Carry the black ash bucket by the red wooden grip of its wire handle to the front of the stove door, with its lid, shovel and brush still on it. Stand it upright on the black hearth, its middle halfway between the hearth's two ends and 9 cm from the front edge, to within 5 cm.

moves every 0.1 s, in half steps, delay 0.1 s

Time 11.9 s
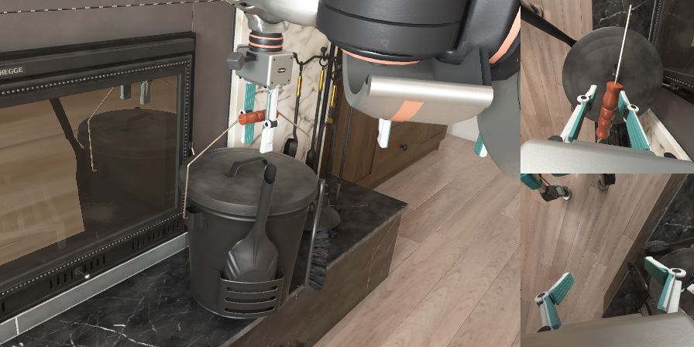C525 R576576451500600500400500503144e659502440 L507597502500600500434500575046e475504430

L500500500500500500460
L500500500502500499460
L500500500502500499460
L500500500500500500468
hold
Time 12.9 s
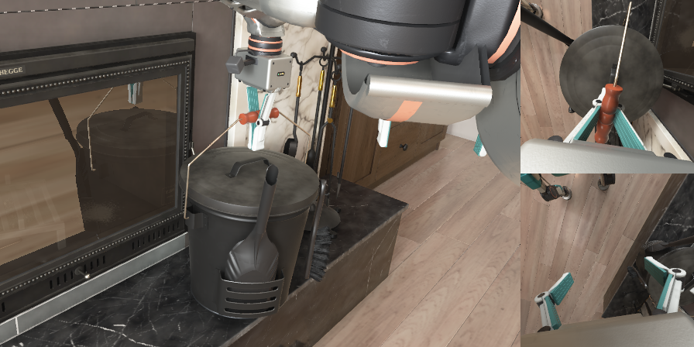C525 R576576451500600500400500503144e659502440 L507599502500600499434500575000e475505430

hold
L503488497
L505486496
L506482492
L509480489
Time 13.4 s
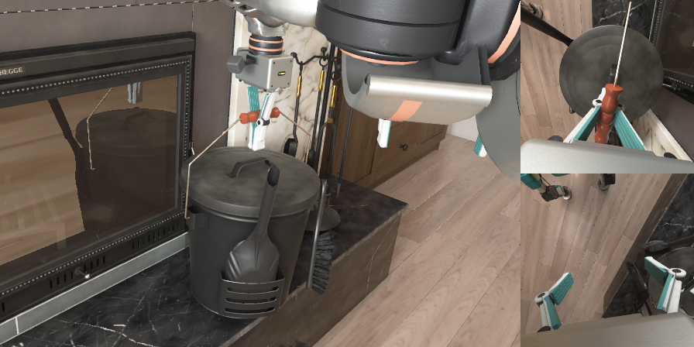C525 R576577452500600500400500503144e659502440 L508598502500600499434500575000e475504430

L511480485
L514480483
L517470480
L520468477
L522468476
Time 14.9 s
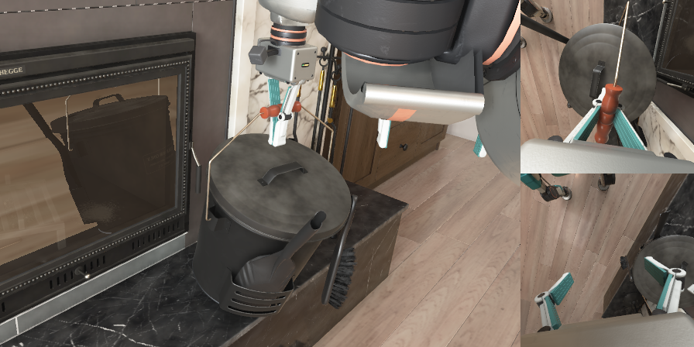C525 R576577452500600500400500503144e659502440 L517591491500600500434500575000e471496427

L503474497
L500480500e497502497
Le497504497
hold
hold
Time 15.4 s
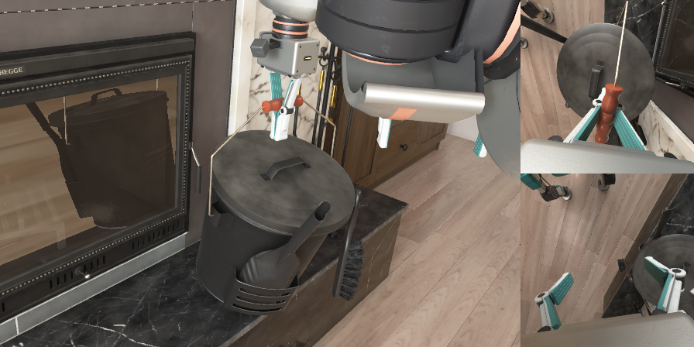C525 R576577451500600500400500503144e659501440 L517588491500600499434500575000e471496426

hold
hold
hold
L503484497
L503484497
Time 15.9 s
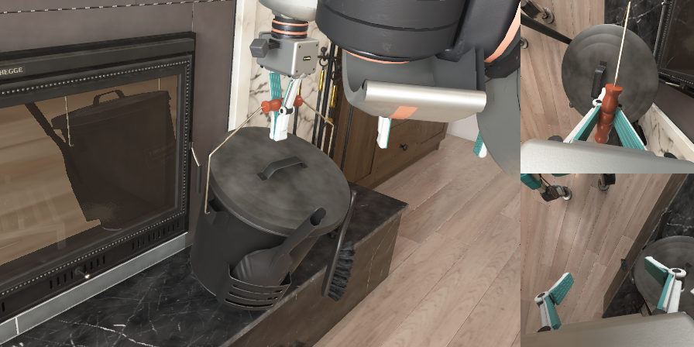C525 R576577451500600500400500503144e659501440 L517588491500600499434500575000e471496426

L505482496
hold
hold
hold
L500488500
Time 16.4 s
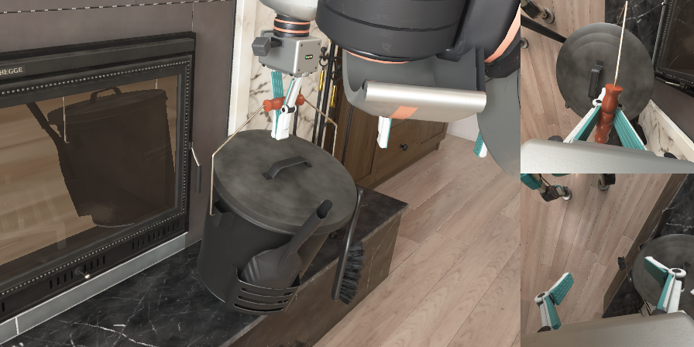C525 R576577451500600500400500503144e659501440 L518588491500600500434500575000e471496426

hold
hold
L498484494
L494480490
L486474481
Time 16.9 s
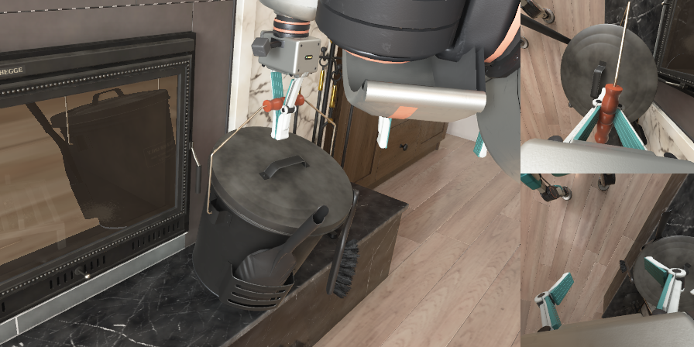C525 R576577451500600500400500503144e659502440 L518588491500600500434500575000e470496425

L479470470
L469470458
L461470446
L451474434
L445476424
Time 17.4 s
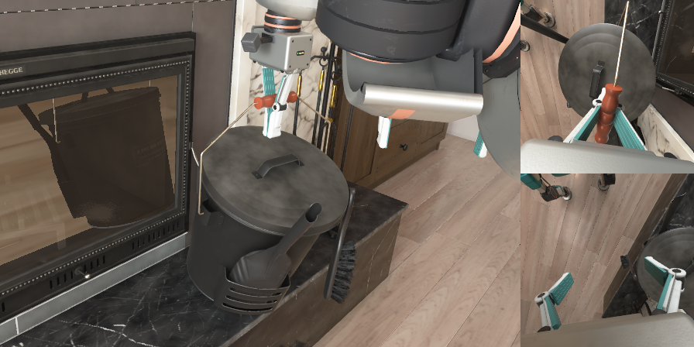C525 R576577451500600500400500503144e659502440 L512585483500600500434500575000e462493417

L434480412
L426484402e423516402
L421486396e424524391
L420488392
L420486392
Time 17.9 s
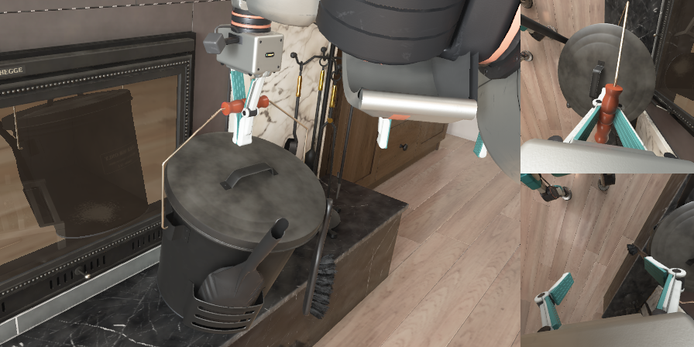C525 R576577451500600500400500503144e659502440 L497584464500600500434500575000e446497397

L421486391
L420488392
L420490392
L420488392
L421488391
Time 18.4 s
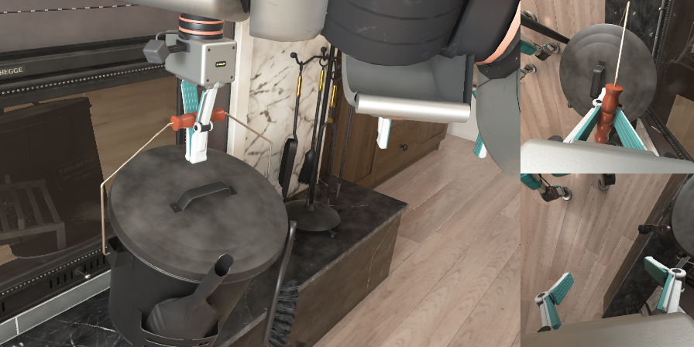C525 R576577451500600500400500503144e659502440 L479583442500600500434500575000e436508367

L423492395e498578354
L426498402e509568363
L434502412e517556385
L440508422e520548395
L450514433e522536415
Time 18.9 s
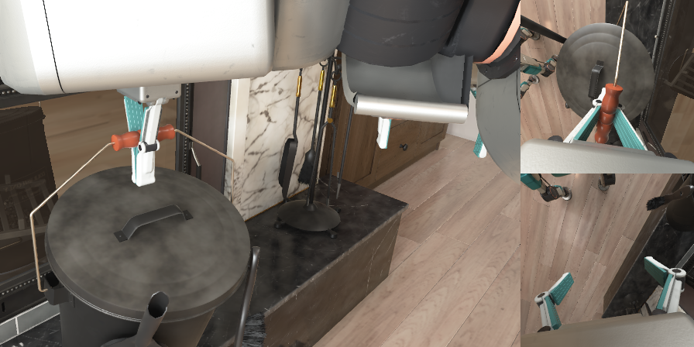C525 R576577451500600500400500503144e659502440 L464585421500600500434500575000e437523339

L457520444
L468520459
L475520471
L480514489
L481508503
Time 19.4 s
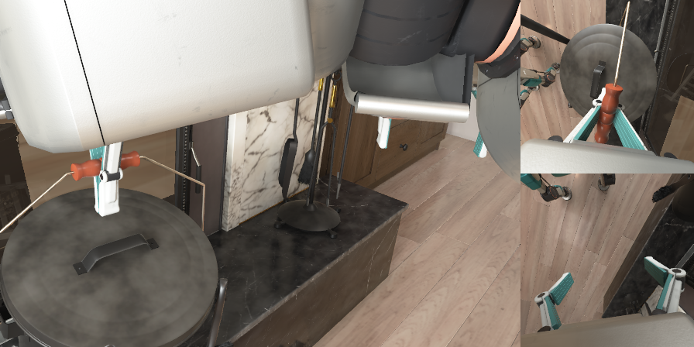C525 R576577451500600500400500503144e659502440 L456591411500600499434501575000e441528328

L480502517
L477500525
L472498532
L470498536
L469502535
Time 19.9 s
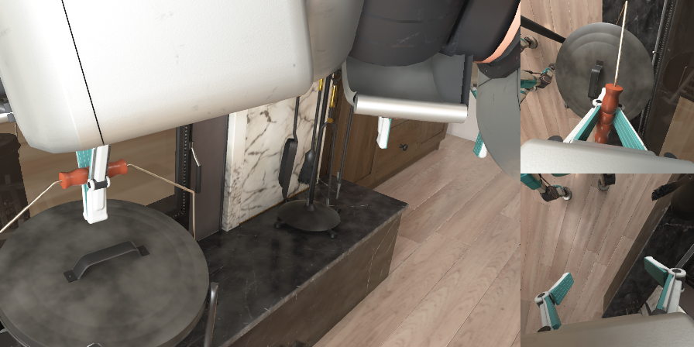C525 R576577451500600500400500503144e659502440 L451595415501600500434501575000e440528333

L471504533
L475506529
L480504525
L484502519
L489502512
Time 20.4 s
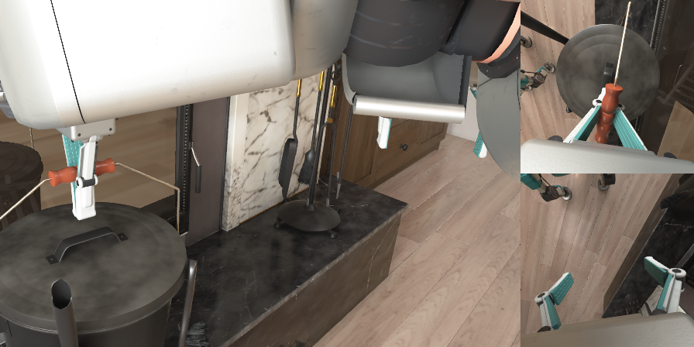C525 R576577451500600500400500503144e659502440 L445598422501600499434501575000e438526339

hold
L498494501
hold
hold
L499504498500500500540
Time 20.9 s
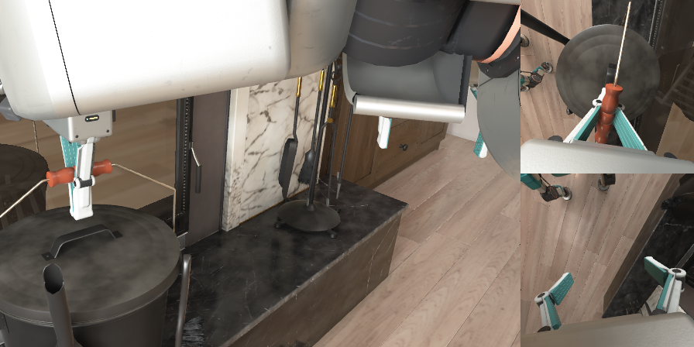C525 R576577451500600500400500503144e659502440 L444599423500600500434500575000e438526340

L499504498500500500540
L499504498500500500540
L499502498500500500540
L502500499500500500519
hold
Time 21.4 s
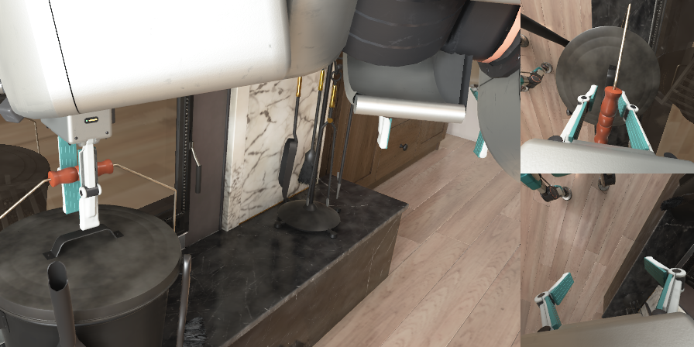C525 R576577451500600500400500503144e659502440 L444600423500600500434500575050e438526340

L500492500500500500528
L500482500
L500462500502500499540
L500440500502500499539
L500416500500500500540
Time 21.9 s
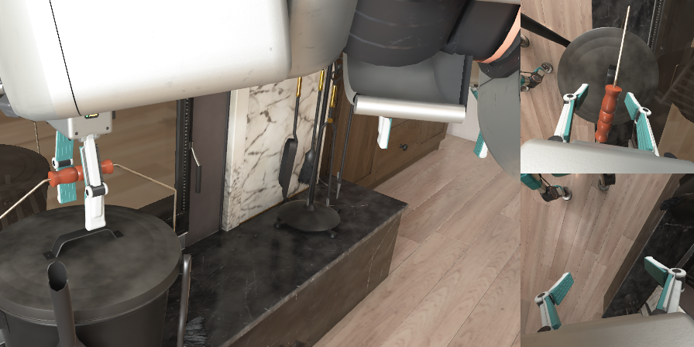C525 R576577451500600500400500503144e659502440 L444596423500600500434500575103e438526339

L501394502500500500528
L508384493
L518380481
L529394467
L537412457
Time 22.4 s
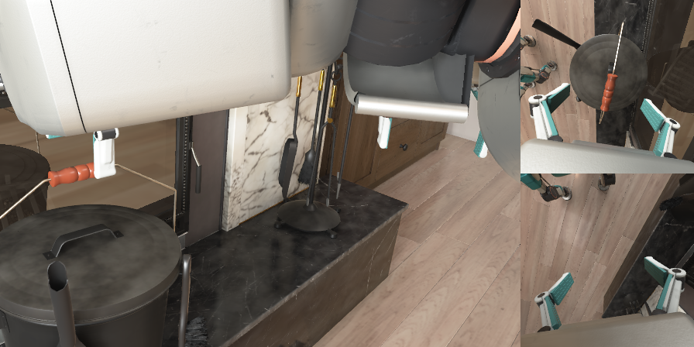C525 R576577451500600500400500503144e659502440 L446573421500600501434499575144e437522338

L537436457
L531458465
L520476477
L511488488
hold
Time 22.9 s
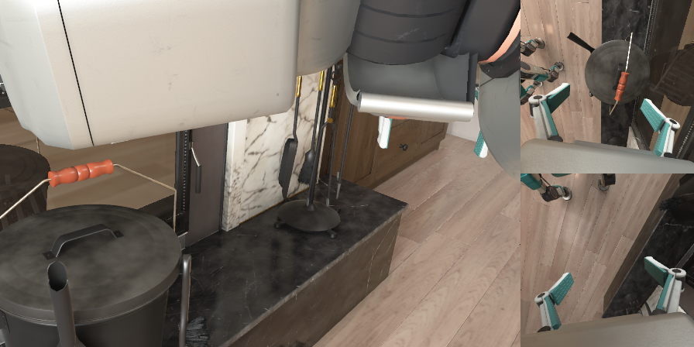C525 R576577451500600500400500503144e659502440 L452562414500600501434499575144e438520334

hold
hold
L500500500
hold
L500502500
L498504501
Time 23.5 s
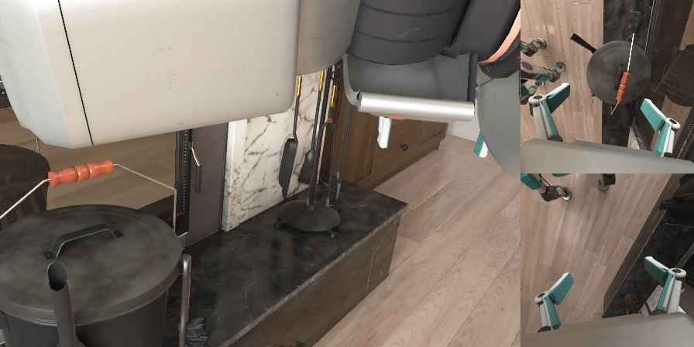C525 R576577451500600500400500503144e659502440 L453562414500600500434500575144e438520334

hold
hold
hold
hold
hold
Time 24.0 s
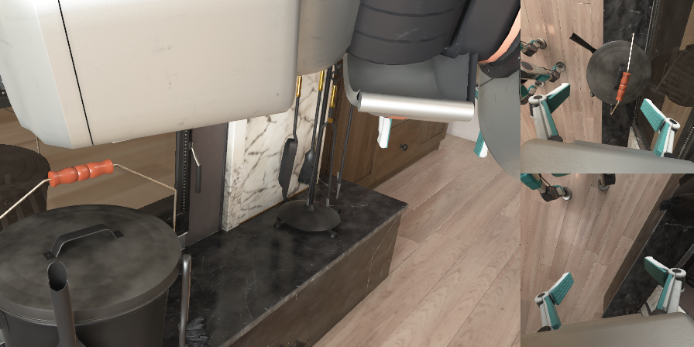C525 R576577451500600500400500503144e659502440 L452562414500600500434500575144e438520334

hold
hold
hold
hold
hold
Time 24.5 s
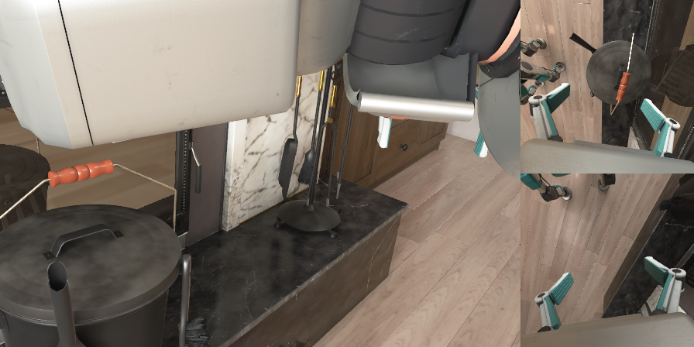C525 R576577451500600500400500503144e659501440 L452562414500600500434500575144e438520334

done
